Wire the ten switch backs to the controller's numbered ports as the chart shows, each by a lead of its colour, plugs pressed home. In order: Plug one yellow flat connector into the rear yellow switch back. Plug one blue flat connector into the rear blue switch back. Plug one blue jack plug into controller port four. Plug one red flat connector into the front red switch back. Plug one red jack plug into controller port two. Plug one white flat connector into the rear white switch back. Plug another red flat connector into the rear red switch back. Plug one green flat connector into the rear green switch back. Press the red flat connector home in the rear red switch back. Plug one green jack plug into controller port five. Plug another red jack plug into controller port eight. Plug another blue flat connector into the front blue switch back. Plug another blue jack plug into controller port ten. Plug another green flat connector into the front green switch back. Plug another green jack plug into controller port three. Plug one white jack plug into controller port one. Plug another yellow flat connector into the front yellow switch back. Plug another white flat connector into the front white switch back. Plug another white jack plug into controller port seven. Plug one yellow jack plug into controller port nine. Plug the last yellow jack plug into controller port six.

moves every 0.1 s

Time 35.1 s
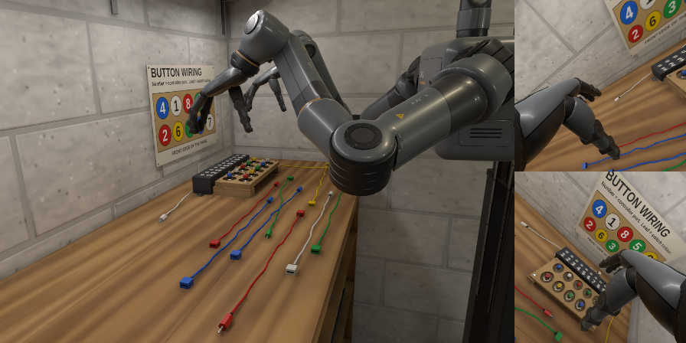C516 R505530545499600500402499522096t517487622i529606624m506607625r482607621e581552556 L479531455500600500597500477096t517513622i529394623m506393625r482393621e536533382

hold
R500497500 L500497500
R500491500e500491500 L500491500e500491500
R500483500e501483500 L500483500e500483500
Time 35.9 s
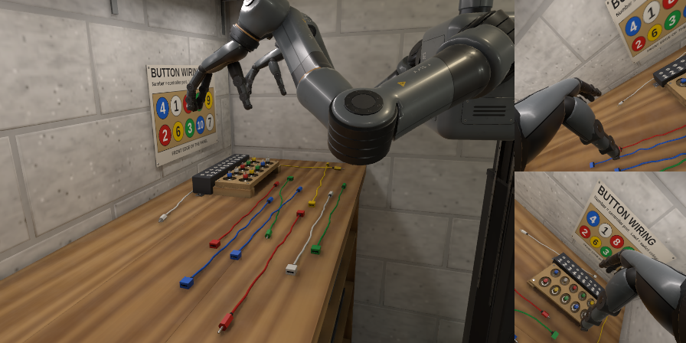C516 R505516545499600500402499522096t517487622i529606624m506607625r482607621e580540556 L479517455500600500597500477096t517513622i529394623m506393625r482393621e536521382

R500480500e501480500 L500480500e500479500
R500480500e501480500 L500480500e501480499
R501485500e504482500 L500485500e502482498
R501493499e504491500 L501493500
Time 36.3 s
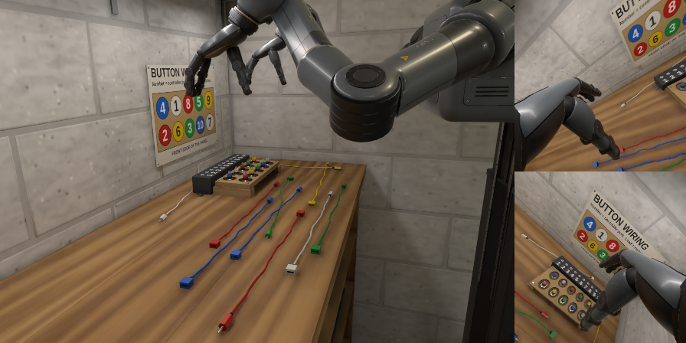C516 R505509545499600500402499522096t517487622i529606623m506607625r482607621e581532556 L479510455500600500597500477096t517513622i529394623m506393625r482393621e536513382

hold
hold
hold
hold
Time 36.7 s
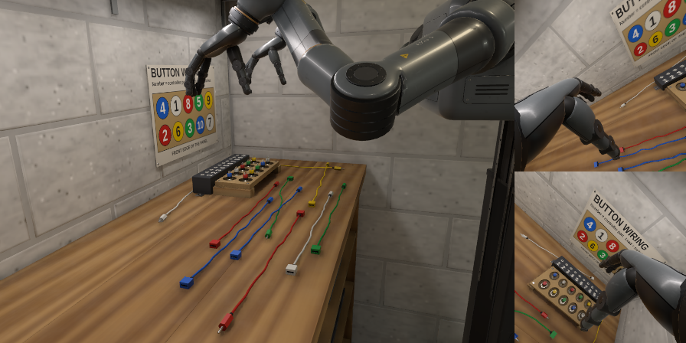C516 R505509545499600500402499522096t517487622i529606623m506607625r482607621e581531556 L479510455500600500597500477096t517513622i529394623m506393625r482393621e536512382

hold
B500500502
B500500504
hold
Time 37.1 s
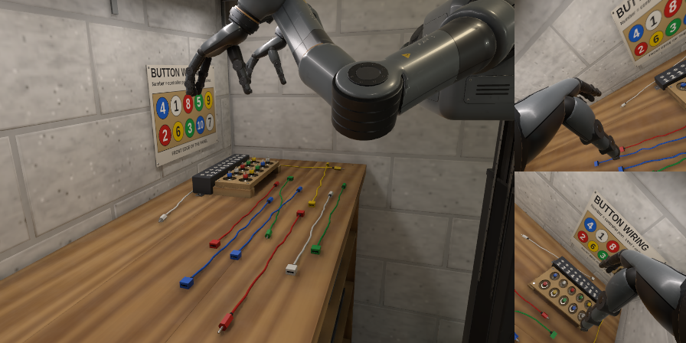C516 R504509544499600500402499521096t517487622i529606623m506607625r482607621e581531556 L479510455500600500597500478096t517513622i529394623m506393625r482393621e537512381

R499500500
B500500502
L500500500 B500500504
B500500505
